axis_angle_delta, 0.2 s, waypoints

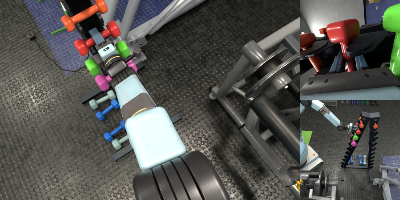R 688 -701 1072, 70 -71 -7, -5 5 -100, 29. Camera 357 -294 1739, 14 -31 -94, -97 -22 -7

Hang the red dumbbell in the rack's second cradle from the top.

position: 0.0 0.0 -0.2; rotation: -0.53 0.85 0.05 0.2; gripper: 6.0
